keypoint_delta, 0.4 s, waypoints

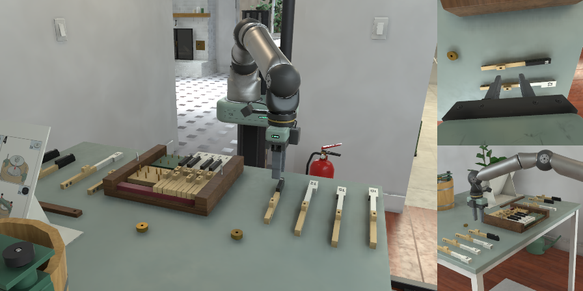R 148 363 809, 1 100 0, 36 0 93, 38. Base. Camera 464, 0 34 94, 100 0 0

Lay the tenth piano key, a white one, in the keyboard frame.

R500500500 B501617503
